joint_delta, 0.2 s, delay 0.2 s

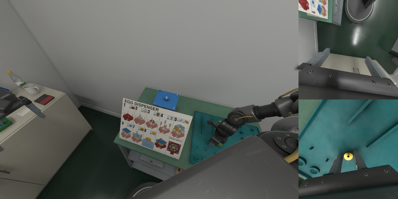R joints 64 82 -123 109 -34 -20 -90, 237 -532 18, 0 0 -100, 31 -95 0, 37. L joints 139 39 -123 124 -70 31 -145, 430 279 439, 0 0 -100, -71 71 0, 110. Torso joints 897. Base. Camera 125 -31 753, 63 -26 -73, -38 -93 0

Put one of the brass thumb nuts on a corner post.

R500501500499500501499481 L500499500499500500500500 B500500500
